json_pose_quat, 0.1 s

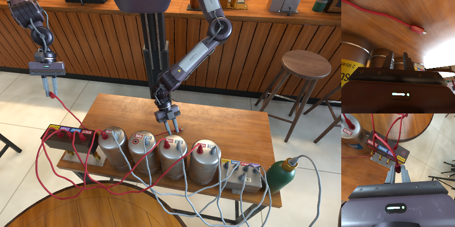R 558 -306 334, 54 -3 -84, 39 -87 28, 15. L 536 166 76, 49 31 -82, -53 85 0, 28. Base. Camera 1054 225 859, -62 -8 -78, -9 100 -3
{"right": {"position": [0.558, -0.306, 0.334], "rotation": [0.084, 0.931, 0.236, 0.267], "gripper": 0.015}, "left": {"position": [0.536, 0.166, 0.076], "rotation": [0.290, -0.264, 0.916, 0.085], "gripper": 0.028}, "base": [0.000, 0.000, 0.000]}

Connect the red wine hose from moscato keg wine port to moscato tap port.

{"right": {"gripper": 0.000}, "left": {"position": [0.529, 0.167, 0.075], "rotation": [0.283, -0.323, 0.897, 0.104]}}
